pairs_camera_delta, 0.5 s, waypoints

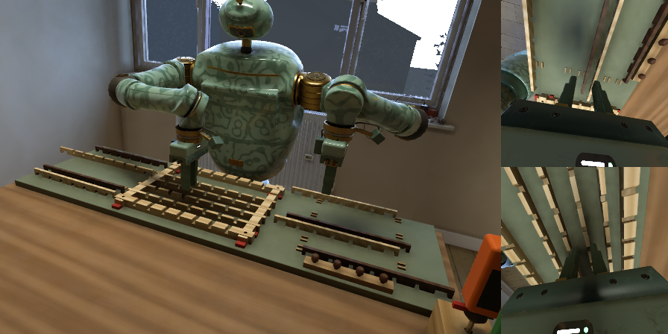R -160 42 849, -8 92 38, -36 33 -87, 22. L 183 44 767, -8 92 39, -36 34 -87, 30. Base. Camera 1231, 8 -92 -39

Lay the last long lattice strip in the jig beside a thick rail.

R: position x=-161 y=-60 z=+92 rotation rx=+0.3 ry=+0.1 rz=-0.1 grip=-1 | L: position x=+0 y=+0 z=+0 rotation rx=+0.0 ry=+0.0 rz=-0.1 | base forward=+0 left=+0 turn_left=+0.0
